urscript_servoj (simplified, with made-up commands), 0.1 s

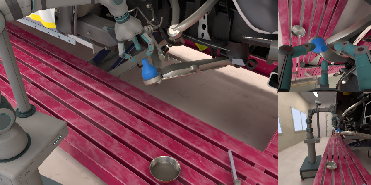R joints -64 -1 13 86 -7 61 3, 370 498 1160, 26 28 -93, 39 85 36, 62, tips 0 -40 179, 35 21 178, -35 21 178. Camera 826 -478 1810, -33 70 -63, 91 43 0
servoj([-1.1205, -0.0147, 0.2269, 1.5002, -0.1270, 1.0581, 0.0438])
rq_move(170)
set_thumb([0.000, -0.040, 0.179])
set_index([0.035, 0.021, 0.178])
set_middle([-0.035, 0.021, 0.178])

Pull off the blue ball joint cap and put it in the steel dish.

servoj([-1.1188, -0.0085, 0.2290, 1.4973, -0.1267, 1.0468, 0.0202])
rq_move(169)
set_index([0.036, 0.021, 0.179])
set_middle([-0.036, 0.021, 0.179])
